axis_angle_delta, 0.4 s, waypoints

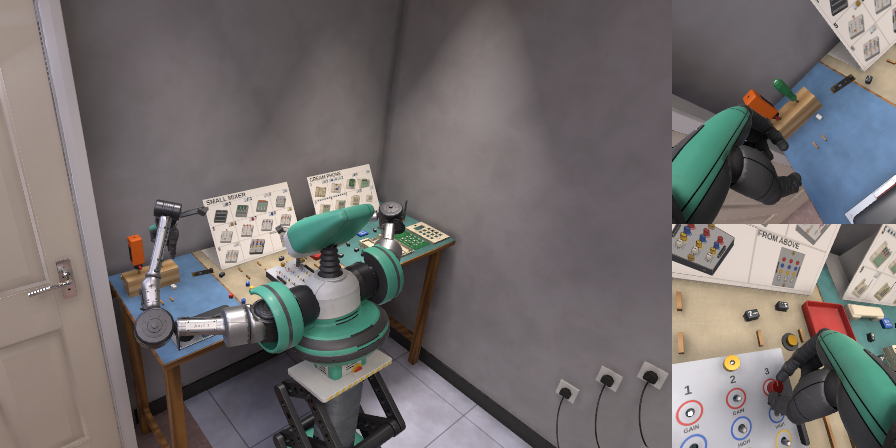R 506 -206 56, -6 11 -99, 77 -62 -12, 7, tips 16 30 125, 16 59 126, 6 45 63, -10 42 56, -22 42 51. L 472 329 291, 0 0 -100, -99 17 0, 18, tips 15 -24 125, 15 -70 125, 7 -43 74, -10 -40 66, -21 -39 60. Base. Camera -785 764 1065, 66 -60 -45, -63 -77 8

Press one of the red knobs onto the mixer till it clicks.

right position: 0.0 0.0 -0.1; rotation: 0.02 1.00 -0.08 0.1; gripper: 1.4; thumb: 0.0 -0.5 0.0; index: 0.0 0.7 0.0; middle: 0.0 -0.2 0.3; ring: 0.0 0.0 0.3; little: 0.0 -0.1 0.3
left position: 0.0 -0.1 0.0; rotation: 0.69 0.21 -0.69 0.4; gripper: 1.8; thumb: 0.0 0.0 0.0; index: 0.0 0.0 0.0; middle: 0.0 0.0 0.0; ring: 0.0 0.0 0.0; little: 0.0 0.0 0.0
base: 0.0 0.0 0.0
